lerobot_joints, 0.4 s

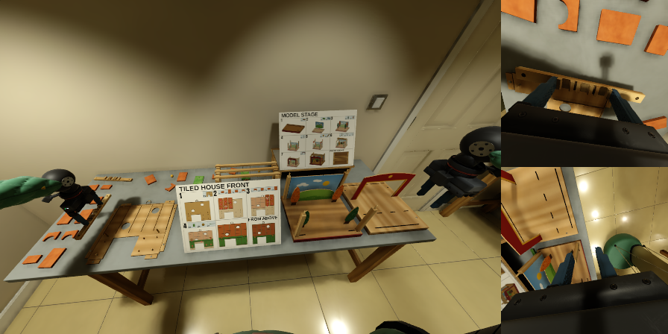R joints 86 107 -88 128 -90 88 112, 435 -620 293, 0 0 -100, -100 0 0, 40. L joints 91 78 -117 94 -91 64 -74, 658 680 63, 0 0 -100, 100 0 0, 97. Torso joints 761. Base. Camera 142 -7 726, 76 -7 -65, -9 -100 0
{"right_j1.pos": 86.3, "right_j2.pos": 106.6, "right_j3.pos": -87.5, "right_j4.pos": 128.4, "right_j5.pos": -89.9, "right_j6.pos": 88.1, "right_j7.pos": 111.6, "right_grip.pos": 36, "left_j1.pos": 91.0, "left_j2.pos": 78.5, "left_j3.pos": -116.8, "left_j4.pos": 93.8, "left_j5.pos": -91.5, "left_j6.pos": 64.0, "left_j7.pos": -74.3, "left_grip.pos": 88, "t1.pos": 761.4, "forward.pos": 0.0, "left.pos": 0.0, "turn_left.pos": 0.0}

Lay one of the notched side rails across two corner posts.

{"right_j1.pos": 87.4, "right_j2.pos": 106.7, "right_j3.pos": -88.5, "right_j4.pos": 128.4, "right_j5.pos": -90.1, "right_j6.pos": 88.3, "right_j7.pos": 111.6, "right_grip.pos": 36, "left_j1.pos": 96.9, "left_j2.pos": 79.8, "left_j3.pos": -116.5, "left_j4.pos": 101.7, "left_j5.pos": -92.8, "left_j6.pos": 70.2, "left_j7.pos": -67.8, "left_grip.pos": 79, "t1.pos": 762.4, "forward.pos": 0.0, "left.pos": 0.0, "turn_left.pos": 0.0}
